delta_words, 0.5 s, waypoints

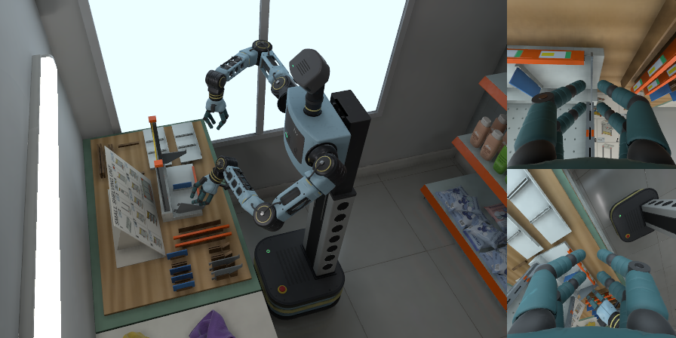R -137 1361 1544, -3 99 -13, 97 0 -24, 14, tips 18 -15 131, 19 15 131, -19 16 131, -19 -16 131. L -206 1511 1236, -58 80 -16, 26 -1 -96, 15, tips 19 16 131, 19 -15 131, -19 -15 131, -19 16 131. Base. Camera 1611, 2 73 68, 100 -2 0

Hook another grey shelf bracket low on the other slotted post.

R right 0 close 1t500500500i500500500m500500500r500500500 L left 27 down 36 near 7 tipaway 0t500500500i500500500m500499500r500500500 B500500500
